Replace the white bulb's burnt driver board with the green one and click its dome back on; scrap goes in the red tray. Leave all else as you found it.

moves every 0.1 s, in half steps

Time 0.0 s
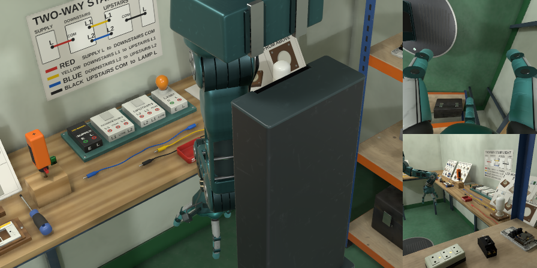C538 R483818549485599508473488596148t500416653i573542653m427542653e497737500

hold
R480488498503500508500
R452468495504502518500
R429454490506502525500
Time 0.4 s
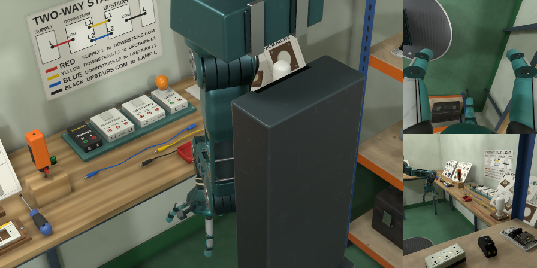C538 R477814549477597510475484596148t500416653i573542653m427542653e498738498

R417450483505500528500
R412450481504500526500
R411450479504502524500
R412450476506502523500
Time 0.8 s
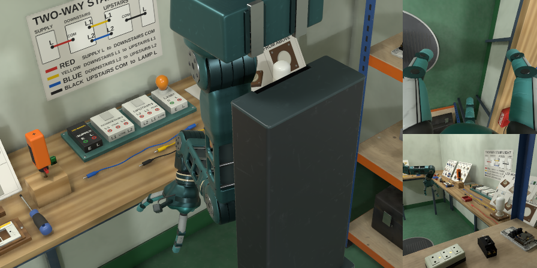C538 R457803545461591514480476595148t500416653i573542653m427542653e499738492

R413450474506500523500
R415446471503500522500
R415444467503500522500
R419442466505500522500
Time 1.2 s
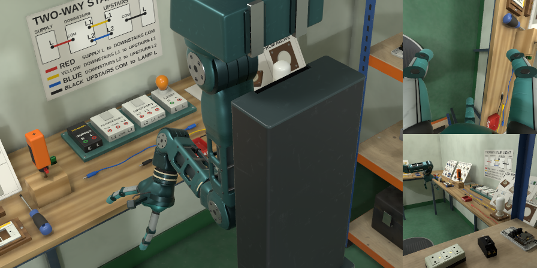C538 R439791538448583518484470594148t500416653i573542653m427542653e501738489

R422440462505500522500
R426436461503502522500
R430434460504502524500
R434430459504500524500
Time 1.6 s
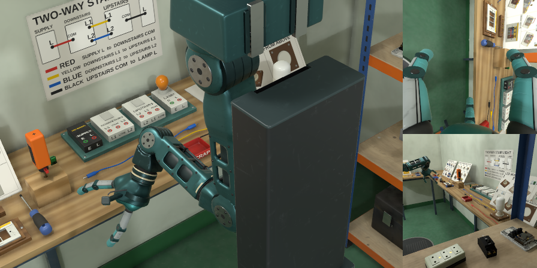C538 R423777530436574521490465593148t500416653i573542653m427542653e503737487

R438426457503500522500
R444422459505500522500
R451418461506500523500
R465438471504500520500
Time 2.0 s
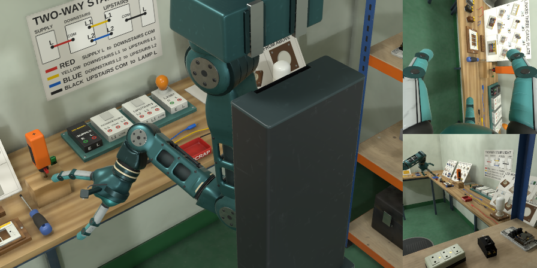C538 R411760522425562524497460592148t500416653i573542653m427542653e505737488

R485472486
hold
R501500502
hold
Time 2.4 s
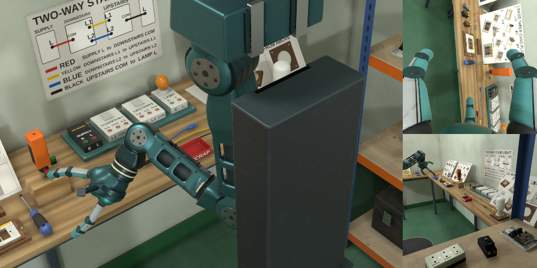C538 R410758521424560524497460592148t500416653i573542653m427542653e506737488

B503500498
B510500492
B521500484
B531499476
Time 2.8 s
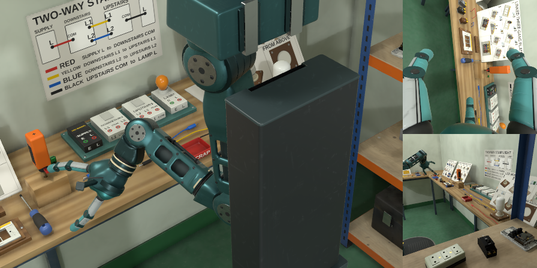C538 R409758528425560527500459591148t500416653i573542653m427542653e503737491

B541499469
B549498463
R497502505498500501500 B557498457
R499500504 B562497453
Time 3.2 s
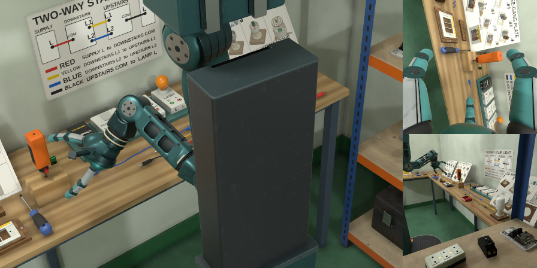C538 R403758558428560535511460591148t500416653i573542653m427542653e494737509

B566497451
B568497449
B569497449
B568497448
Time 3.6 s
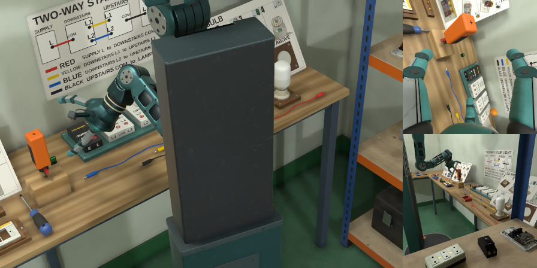C538 R401758599434560546525460588148t500416653i573542653m427542653e484737536

B565497451
B561497454
B555498459
B548498465
